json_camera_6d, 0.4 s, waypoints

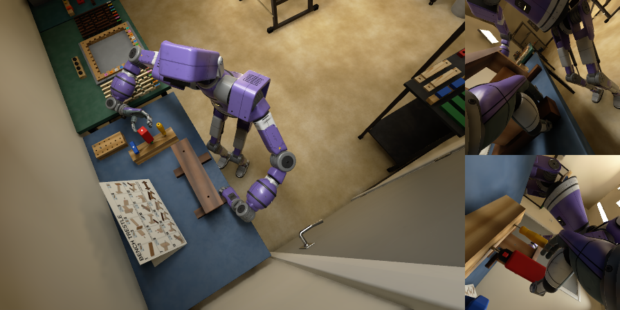R -477 -144 1297, 38 86 -35, 92 -37 9, 62, tips 15 8 124, 21 85 125, 4 85 125, -12 86 122. L -23 220 1301, -22 30 93, 49 86 -16, 38, tips 14 -21 124, 20 -73 126, 3 -74 126, -14 -75 121. Base. Camera 2111, -6 -36 -93
{"right": {"position": [-0.477, -0.144, 1.297], "rotation": [0.058, 0.357, 0.932, 0.924, -0.372, 0.085], "gripper": 0.062, "thumb": [0.015, 0.008, 0.124], "index": [0.021, 0.085, 0.125], "middle": [0.004, 0.085, 0.125], "ring": [-0.012, 0.086, 0.122]}, "left": {"position": [-0.023, 0.220, 1.301], "rotation": [0.842, -0.421, 0.336, 0.491, 0.857, -0.156], "gripper": 0.038, "thumb": [0.014, -0.021, 0.124], "index": [0.020, -0.073, 0.126], "middle": [0.003, -0.074, 0.126], "ring": [-0.014, -0.075, 0.121]}, "base": [0.000, 0.000, 0.000]}

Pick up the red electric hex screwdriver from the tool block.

{"right": {"position": [-0.456, -0.101, 1.277], "rotation": [0.059, 0.358, 0.932, 0.922, -0.377, 0.086], "gripper": 0.054, "thumb": [0.015, 0.013, 0.124], "index": [0.021, 0.079, 0.125], "middle": [0.004, 0.080, 0.125], "ring": [-0.012, 0.081, 0.122]}, "left": {"position": [-0.023, 0.220, 1.300], "rotation": [0.837, -0.437, 0.329, 0.502, 0.853, -0.142], "gripper": 0.023, "thumb": [0.021, -0.070, 0.100], "index": [0.020, -0.040, 0.114], "middle": [0.004, -0.054, 0.119], "ring": [-0.013, -0.068, 0.120]}, "base": [-0.001, 0.000, 0.000]}
